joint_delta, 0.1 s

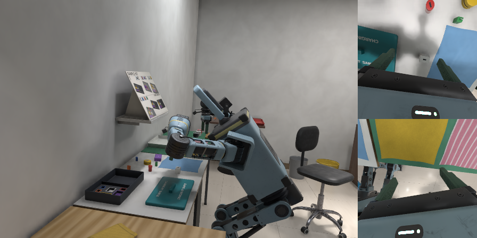R joints 146 83 -72 130 -63 115 -149, 343 -375 924, 0 1 -100, 38 -92 -1, 110. L joints 139 46 -78 129 99 -102 86, 431 186 874, 16 5 -99, 5 -100 -4, 110. Torso joints 225. Base. Camera 43 1698 1352, 23 -96 -16, -97 -25 6

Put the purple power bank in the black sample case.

R501500501499502501500500 L498409469445451522549500 T499
